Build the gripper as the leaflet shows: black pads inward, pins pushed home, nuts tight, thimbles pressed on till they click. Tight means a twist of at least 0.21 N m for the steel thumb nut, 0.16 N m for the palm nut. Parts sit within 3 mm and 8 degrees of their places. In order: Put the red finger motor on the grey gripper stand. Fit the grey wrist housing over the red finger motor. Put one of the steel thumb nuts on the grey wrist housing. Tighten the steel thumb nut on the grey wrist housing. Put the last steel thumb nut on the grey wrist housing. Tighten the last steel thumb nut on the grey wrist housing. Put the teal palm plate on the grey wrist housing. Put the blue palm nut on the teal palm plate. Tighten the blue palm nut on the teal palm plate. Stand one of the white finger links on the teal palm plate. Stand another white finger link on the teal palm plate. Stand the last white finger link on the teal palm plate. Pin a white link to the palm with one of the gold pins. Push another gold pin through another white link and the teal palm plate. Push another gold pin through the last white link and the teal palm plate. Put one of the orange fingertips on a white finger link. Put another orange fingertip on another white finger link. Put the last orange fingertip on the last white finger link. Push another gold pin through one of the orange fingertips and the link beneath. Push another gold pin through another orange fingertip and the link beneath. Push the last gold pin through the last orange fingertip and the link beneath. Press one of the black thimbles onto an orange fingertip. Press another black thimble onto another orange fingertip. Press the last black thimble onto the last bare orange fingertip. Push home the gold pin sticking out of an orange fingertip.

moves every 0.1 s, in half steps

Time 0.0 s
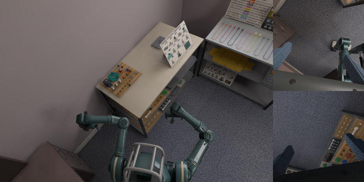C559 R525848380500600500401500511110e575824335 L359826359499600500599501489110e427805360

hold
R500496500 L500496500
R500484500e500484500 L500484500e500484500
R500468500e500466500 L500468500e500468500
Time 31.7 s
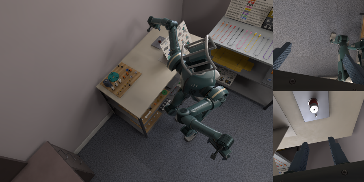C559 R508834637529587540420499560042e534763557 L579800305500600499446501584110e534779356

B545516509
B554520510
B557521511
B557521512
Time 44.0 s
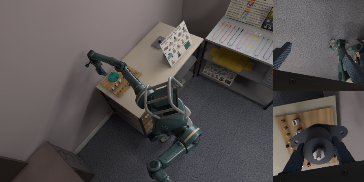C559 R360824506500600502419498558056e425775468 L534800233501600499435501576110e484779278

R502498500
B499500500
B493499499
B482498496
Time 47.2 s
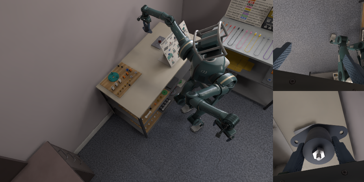C559 R478824637500600502433498574056e534775586 L593800333500600499452501588110e552779387

hold
hold
hold
hold
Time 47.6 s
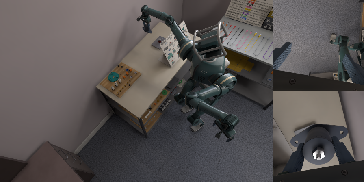C559 R478823636500600502432498574056e534775586 L592800332501600499452501588110e552779387

hold
hold
R511492501500510500500
R524490503500522500500
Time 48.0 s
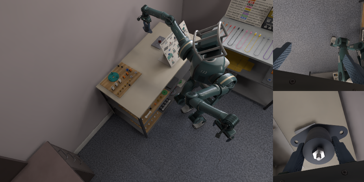C559 R479823637500600502436498577056e535774586 L592800332501600499452501588110e552779387

R540502507500538500500
R550520508500554500500
R557536510500564500500
R560542512500568500500
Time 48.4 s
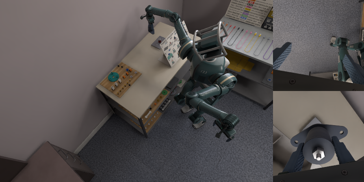C559 R489827638500600502466498594056e545770588 L592800332501600499452501588110e552779387

R562548511500570500500
R559552510500572500500
R557554510499570498500
R553554509499570498500
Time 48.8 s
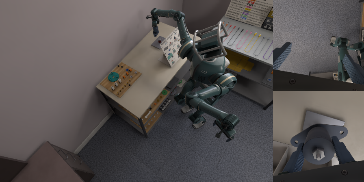C559 R503840641501600502524498597056e554768589 L592800332501600499452501588110e552779387

R548556509500568500500
R542554507502562499500
R531548506502546499500
R520540503500530500500
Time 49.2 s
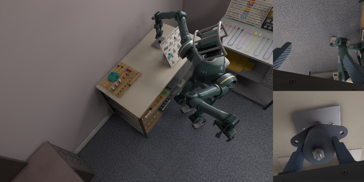C559 R511851642501600502560498580056e557768590 L592800332501600499452501588110e552779387

R509524502500514500500
hold
hold
hold
R500500500
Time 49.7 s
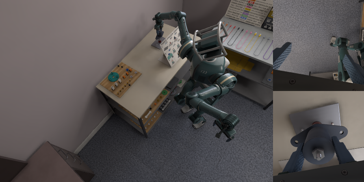C559 R512853643501600502563498578056e557769590 L592800332501600499452501588110e552779387

R500502500
R499512498
R499524496
R497530497
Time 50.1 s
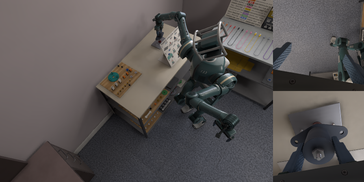C559 R512856642501600502563498578056e556770590 L592800332501600499452501588110e552779387

R497530497
R498530499
R499530498
R500530500
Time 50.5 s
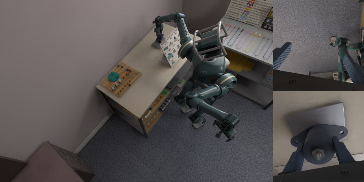C559 R511864642501600502563498578056e554773591 L592800332501600499452501588110e552779387

R500528500
R500530500
R499530498
R500530500
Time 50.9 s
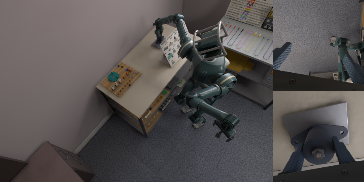C559 R511869642501600502563498578056e553776592 L592800332501600499452501588110e552779387

R500526500
R500516500
hold
R500500500
hold
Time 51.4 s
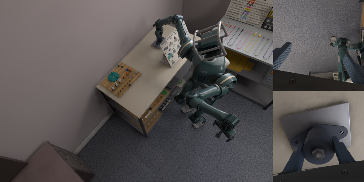C559 R511873642501600502563498578056e551778593 L592800332501600499452501588110e552779387

hold
R500502500
R500506500
R500510500
R500510500
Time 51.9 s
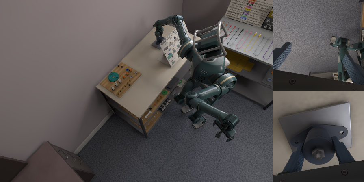C559 R511875642501600502563498578056e551779593 L592800332501600499452501588110e552779387

R500510500
R500510500
R500510500
R500510500
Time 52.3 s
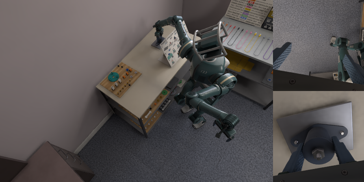C559 R511877642501600502563498578056e550781593 L592800332501600499452501588110e552779387

R500508500
hold
hold
R500502500500500500514
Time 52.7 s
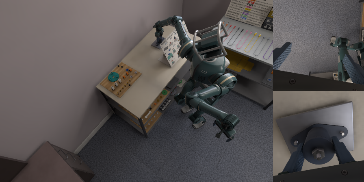C559 R511878642501600502563498578056e550781593 L592800332501600499452501588110e552779387

R500504500500500500508
R500502500
hold
hold
hold
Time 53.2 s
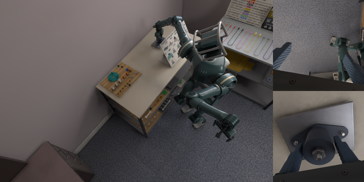C559 R511878642501600502563498578064e550781593 L592800332501600499452501588110e552779387

R500484500
R500468500
R500458500e518480499
R501456498
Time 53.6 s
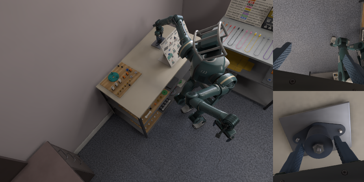C559 R511874642501600502563498578064e552778593 L592800332501600499452501588110e552779387

R500444500
R500426500
R500400500
R502378499500500500479
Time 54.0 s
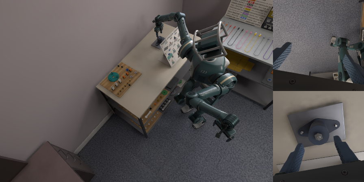C559 R511857642501600502563498578064e556770590 L592800332501600499452501588110e552779387

R502368501
R500366500
R501366502
R501366502
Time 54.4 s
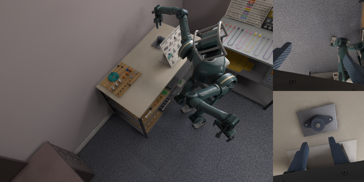C559 R511828642501600503563497578043e559759585 L592800332501600499452501588110e552779387

R501372502
R500380500
R500408500
R501436502
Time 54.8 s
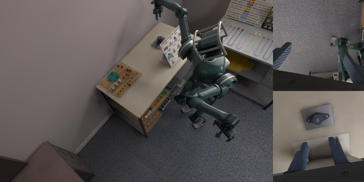C559 R511805641501600503563497578043e557754581 L592800332501600499452501588110e552779387

R501470502
hold
hold
hold
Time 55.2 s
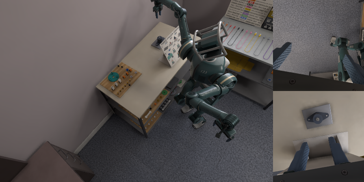C559 R511799642501600502563498578043e555754581 L592800332501600499452501588110e552779387

R500512500498498499500
R500542500493496496500
R499584498488490493500e497542526
R493624490481484491500e496562535
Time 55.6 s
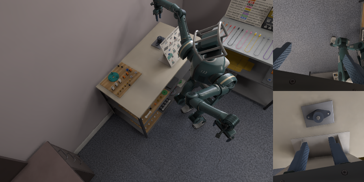C559 R511811641504600495559501581043e555758584 L592800332501600499452501588110e552779387

R484652475476476488500e488578537
R472668454476468488500e480586537
R455672432476460490500e471590529
R442660411477456492500e460588520
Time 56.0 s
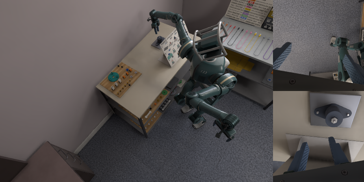C559 R506843633514597481541512590043e551776592 L592800332501600499452501588110e552779387

R433640399478454496500e453584510
R432614397483454499500e450570500
R437586406488458501500e455556495
R448558423490466503500e464542492
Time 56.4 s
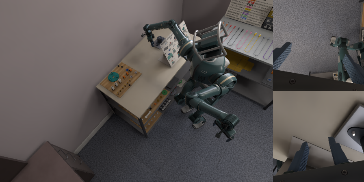C559 R492869612524594474510524597043e540791592 L592800332501600499452501588110e552779387

R463534446495478504500
R484516473498490501500
hold
R500498500
hold
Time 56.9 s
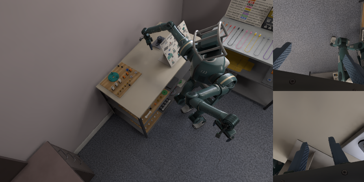C559 R487873604526593474500526596043e537795591 L592800332501600499452501588110e552779387

hold
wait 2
R496504495498496501500
R486512479499490502500
R471520458497482503500
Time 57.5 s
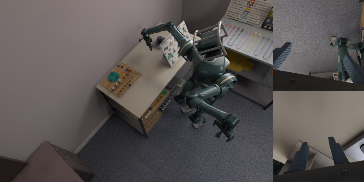C559 R486874603526593475497527596043e536795591 L592800332501600499452501588110e552779387

R456526436495472506500e469526488 Le500500500
R439526414496464507500e459530483
R425520395497456511500
R416508383498450515500
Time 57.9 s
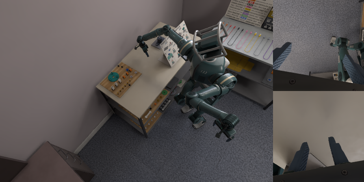C559 R473879585527594479471529591043e527801587 L592800332501600499452501588110e552779387

R407492375501446518500e436514460
R406476371505444524500e436498452 Le500498500
R407460375506444527500e438484454
R412446384508446529500e444476452 Le501500502
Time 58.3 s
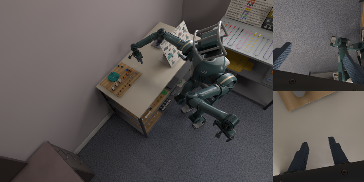C559 R451874556516598492429517568043e514801577 L592800332501600499452501588110e552779387

R423440395510454526500e453474453
R438440416509462524500e463474461
R454446434508470521500e474474470
R468460455506480515500e483478478
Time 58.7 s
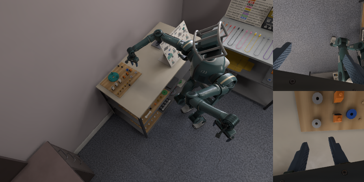C559 R439862539501600502412500548043e506795569 L592800332501600499452501588110e552779388

R482478476504490507500
hold
hold
hold
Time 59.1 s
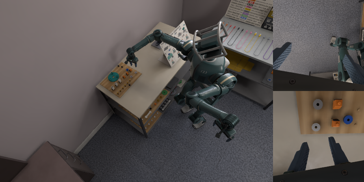C559 R437861537499600503411498545043e505794567 L592800332501600499452501588110e552779388

hold
R517504514499500502500
R535508527
R544524537
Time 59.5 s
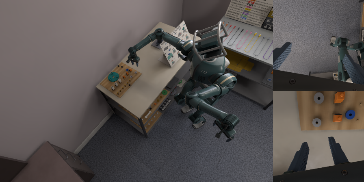C559 R442862541498600502411497545043e508795571 L592800332501600499452501588110e552779388

R542542536
R525564520
R499576498
R472580477
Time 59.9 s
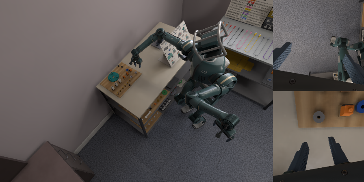C559 R445876543498600502411498545043e511798575 L592800332501600499452501588110e552779388

R456572463
R458550464
R469530472
R483512486
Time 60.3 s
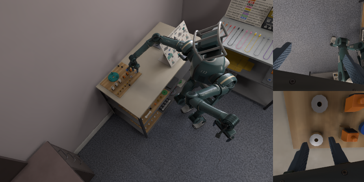C559 R438886537499600502411498545043e502801564 L592800332501600499452501588110e552779388

hold
R498500501
hold
hold
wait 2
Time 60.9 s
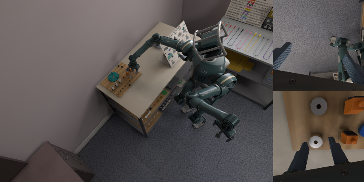C559 R437886537498600502411497545043e501801563 L592800332501600499452501588110e552779388

R501502498499510498500e496492495
R505506496497520497500
R505508494497526497500
R505510496497524497500
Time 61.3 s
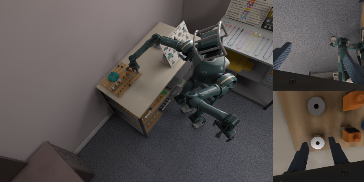C559 R438887536500600501418500558043e501801562 L592800332501600499452501588110e552779388

R503514497499516498500
R502520499
R500516500
R500506500
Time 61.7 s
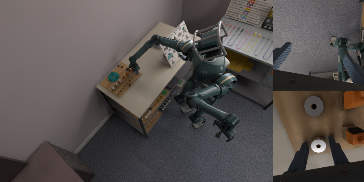C559 R438890536501600501421500562043e500802561 L592800332501600499452501588110e552779388

R500498500498500501500
R500498500498500501479
hold
hold
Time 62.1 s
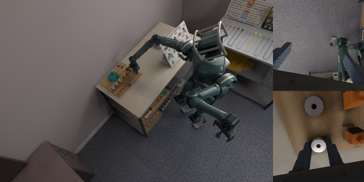C559 R438890536501600500421501562029e500802561 L592800332501600499452501588110e552779388

hold
hold
hold
hold
R500500500500500500490
R499500498
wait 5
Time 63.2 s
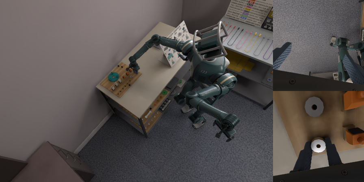C559 R438890536501600500421501562028e500802561 L592800332501600499452501588110e552779388

R501488512498500501500
R508478527492500500500
R527472550477502499500
R551476573462504497500
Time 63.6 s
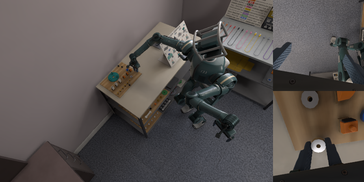C559 R441886541501600492421505562028e505801568 L592800332501600499452501588110e552779388

R568478588455504497500
R576480594455504497500
R578480596461504495500
R575482599470504496500
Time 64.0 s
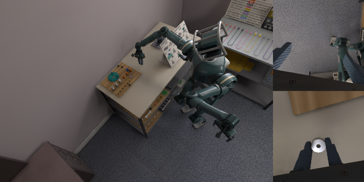C559 R454882558502594465424524560028e524801584 L592800332501600499452501588110e552779388

R574482603480502497500e569500536
R573484608491500498500e565502531
R571486613502500499500e566500526
R569488615513500500500e563496523
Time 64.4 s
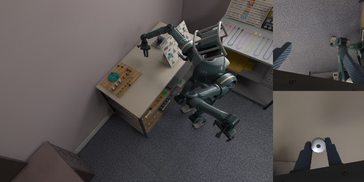C559 R472878583502589454425532558028e538801592 L592800332501600499452501588110e552779388

R569490620523498501500e562494519
R569492620532498501500
R567496622540498503500
R565502623545498503500
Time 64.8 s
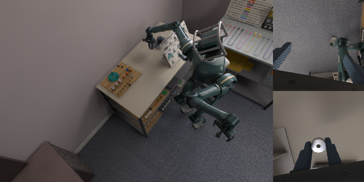C559 R487876609501597475424517562028e551799595 L592800332501600499452501588110e552779388

R564508610540496503500e552486508
R561516593532498503500
R548520563520498503500
R536520537510500499500
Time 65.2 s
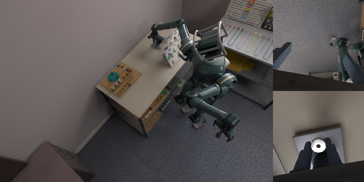C559 R500879629500600498422501563028e561796597 L592800332501600499452501588110e552779388

R520512517504500499500
hold
hold
hold
R499502498
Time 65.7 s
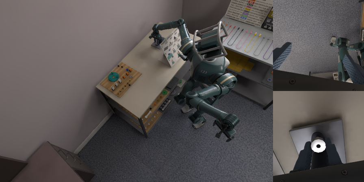C559 R502880631500600500422500563028e562796597 L592800332501600499452501588110e552779388

R501508498499500498500
R502512499
R502512499499500498500
R502510499499500496500
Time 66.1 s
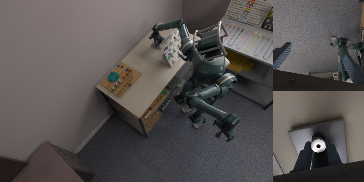C559 R503882631501600499422501563028e561797597 L592800332501600499452501588110e552779388

R502510499
R500510500
R500510500
R500508500
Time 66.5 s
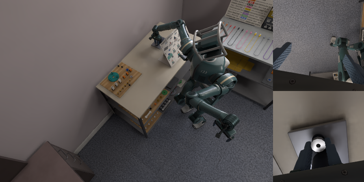C559 R503884630502600499422502563027e559798596 L592800332501600499452501588110e552779388

R500500500
hold
hold
hold
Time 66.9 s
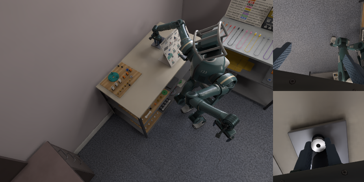C559 R503884630502600499422503563027e559798597 L592800332501600499452501588110e552779388

hold
hold
R500496500499500498500
R501492502
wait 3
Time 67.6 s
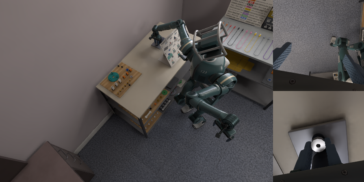C559 R503883631503600499422503563027e559797596 L592800332501600499452501588110e552779388

hold
R500500500
hold
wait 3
R501500502
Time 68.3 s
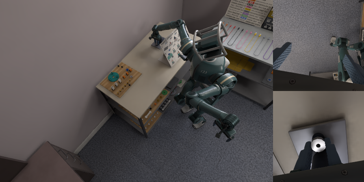C559 R503883631503600499422503563027e559797596 L592800332501600499452501588110e552779388

hold
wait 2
R502506499
R500510500
R501512502
